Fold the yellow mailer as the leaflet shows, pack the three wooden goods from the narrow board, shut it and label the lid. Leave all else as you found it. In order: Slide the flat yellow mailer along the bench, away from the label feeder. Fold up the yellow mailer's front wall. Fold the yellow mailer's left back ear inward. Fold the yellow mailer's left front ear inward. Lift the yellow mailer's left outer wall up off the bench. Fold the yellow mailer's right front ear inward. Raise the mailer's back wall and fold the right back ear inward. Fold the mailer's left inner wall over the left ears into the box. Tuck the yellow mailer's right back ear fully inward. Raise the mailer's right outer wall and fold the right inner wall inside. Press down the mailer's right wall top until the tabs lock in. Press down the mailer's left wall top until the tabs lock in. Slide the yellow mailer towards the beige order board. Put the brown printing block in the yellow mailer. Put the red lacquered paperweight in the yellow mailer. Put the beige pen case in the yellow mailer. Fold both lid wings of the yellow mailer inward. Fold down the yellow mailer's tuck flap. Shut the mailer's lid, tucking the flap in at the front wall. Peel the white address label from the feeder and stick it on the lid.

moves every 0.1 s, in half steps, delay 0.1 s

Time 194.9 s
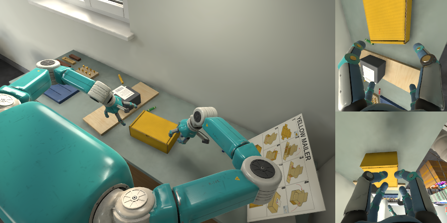C546 R520682394461588526409467475039t500481623i518500623m500534624r482500623e565621313 L452681427523590537525531408123t500568624i578500620m500432624r420500619e376636442

Rt500504499i495500498m500491498r505500498 Lt500502500r491500494
Rt500516492i478500488m500480490r522500488 Lr494500495
Rt500525484i466500475m500469478r534500475
R502498501500498500500t500495502i506500503m500500502r494500503 L497496505501510503500t500493500i501500499m500507500
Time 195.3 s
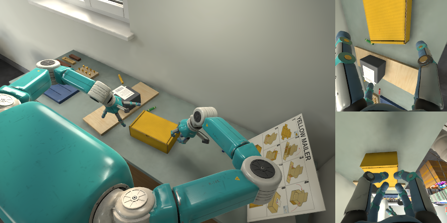C546 R520682394461588526409467475020t500486621i513500621m500519621r487500620e565621313 L452681427523590537525531408126t500573623i595500609m500427623r406500610e376636442

R506498506502494501500i514500507 L493492526501530507500t500488500m500512500
R508500511501490503500 L486486547501550512500
R511502517500486504500m500505503 L481482565503570515500t500491499m500510499
R516502520500482504500 L480482576505582516500t500493499m500510499
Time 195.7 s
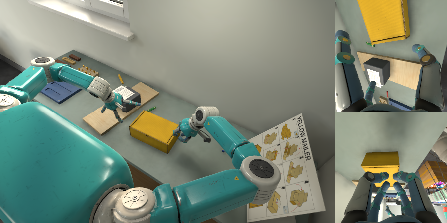C546 R521682395460588525410466473019t500484622i514500622m500516621r486500622e565622314 L451681431525591534510532406114t500564624i596500608m500436624r404500609e370632443

R516502520500482504500 L479486577506586514500t500494500m500511500
R516502520502484505500 L480488576506586510500t500495500m500512500e454458493
R515502519503484504500 L478492575508584506500t500494500m500512500e467466494
R516502517503484504500 L479496573512582504500t500493500m500512500
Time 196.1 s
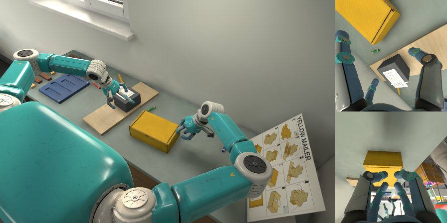C546 R525683400453586519416463460024t500481623i518500623m500518623r482500623e563626319 L447678449532593517446533423092t500555623i596500608m500449623r404500608e357623442

R515500519502484505500 L481502569511580501500t500492500m500512500
R513500518502484505500 L481506569512578499500t500492500m500512500
R513502518502486505500 L481510569514578496500t500492500m500505500
R516502517503486504500 L480514567513578493500t500491500m500505500
